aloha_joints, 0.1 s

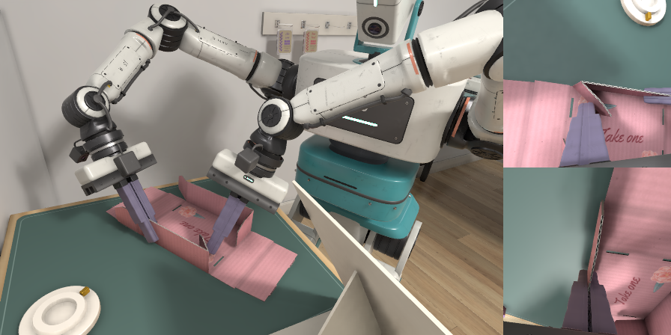R joints -56 136 36 84 -25 61 -88, 506 -217 22, -4 53 -84, -100 -7 0, 1. L joints 128 -4 -122 99 -79 43 -61, 459 -106 28, 37 -23 -90, 30 -89 35, 0. Torso joints 209. Base. Camera 779 184 433, -72 -49 -49, -59 80 6
[2.227, -0.063, -2.130, 1.723, -1.372, 0.747, -1.063, 0.00, -0.978, 2.378, 0.635, 1.468, -0.441, 1.058, -1.530, 0.01, 0.209, 0.000, 0.000, 0.000]

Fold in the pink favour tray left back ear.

[2.178, -0.087, -2.113, 1.631, -1.356, 0.769, -1.179, 0.00, -0.983, 2.380, 0.633, 1.469, -0.442, 1.055, -1.529, 0.00, 0.209, 0.000, 0.000, 0.000]
